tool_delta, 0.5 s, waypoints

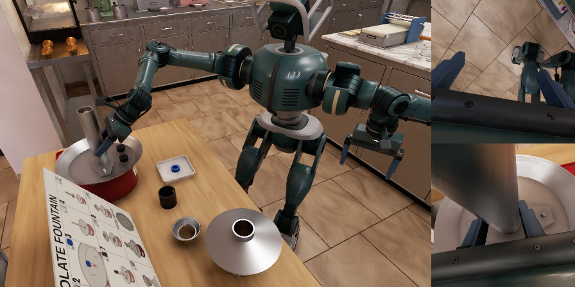R -388 506 694, -69 65 -33, -44 0 90, 45. L 416 517 592, 0 100 0, -83 0 56, 110. Base. Camera 668, -1 58 81, 100 2 0

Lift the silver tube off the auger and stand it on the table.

R519499485500500500491 L500500500500499500500 B500500500
